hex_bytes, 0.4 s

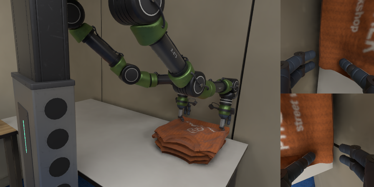R 480 415 1029, 26 90 35, 53 -44 73, 44, tips 0 -31 145, 12 30 146, -12 30 146. L 289 415 1169, 26 90 36, -53 44 -73, 44, tips 0 31 145, 12 -30 147, -12 -30 147. Base. Camera 510, 1 24 97, 100 -4 0

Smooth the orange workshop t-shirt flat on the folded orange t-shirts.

7FE8317D77DD80C8079298008387FE8007D68018007D28018027CF7DF8237F28069298007CA7FD8008297FE8008237F7800800800
